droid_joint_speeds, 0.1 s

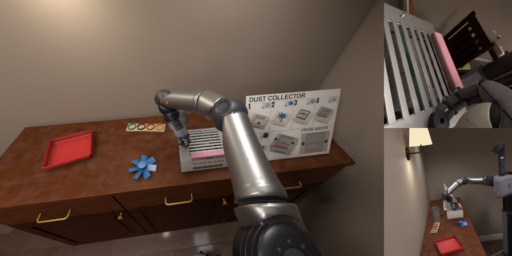R joints 103 32 51 58 126 106 13, 495 -249 958, 0 1 -100, -100 -6 0, 19, tips 13 22 104, 21 54 105, 6 54 105, -9 35 47. Torso joints 811. Base. Head -33 46. Camera 118 -46 1485, 58 -38 -72, -55 -83 0

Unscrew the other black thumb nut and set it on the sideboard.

[0.37, 0.12, -0.16, 1.08, -1.01, -0.38, -1.25, 0.95, 0.000, 0.000, 0.000, 0.000, 0.000, 0.000, 0.000, 0.000, 0.000, 0.000, 0.000, 0.000, 0.000, 0.000, 0.000, 0.00, 0.00, 0.00]
